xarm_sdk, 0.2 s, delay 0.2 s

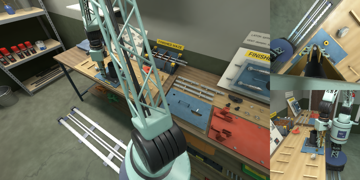R 658 -326 56, 0 0 -100, 57 -82 0, 19. Base. Camera 23 145 678, 37 -56 -74, -83 -55 0
arm.set_servo_cartesian([657.5, -326.5, 56.2, -179.8, 0.2, 34.7])
arm.set_gripper_position(91)
base.move(0.0, 0.0, 0.0)

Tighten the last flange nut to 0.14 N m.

arm.set_servo_cartesian([657.7, -326.6, 56.3, -179.7, 0.2, 73.6])
base.move(-0.1, 0.0, 0.0)
